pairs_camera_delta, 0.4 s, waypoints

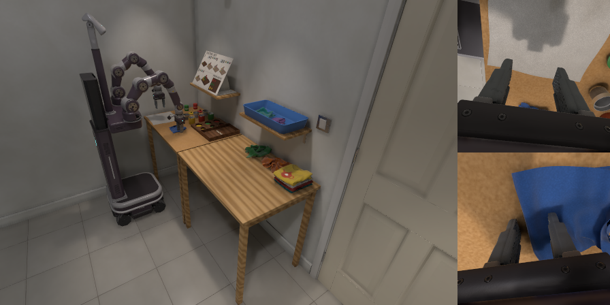R -416 -192 2178, -5 84 54, -62 -45 64, 40. L -626 -420 2322, 0 88 47, 84 -25 48, 58. Base. Camera 951, 2 -86 -50

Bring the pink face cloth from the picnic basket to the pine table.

R: position x=+0 y=+1 z=+1 rotation rx=-0.1 ry=+0.0 rz=+0.0 grip=-3 | L: position x=+0 y=+0 z=+0 | base forward=+0 left=+0 turn_left=+0.0
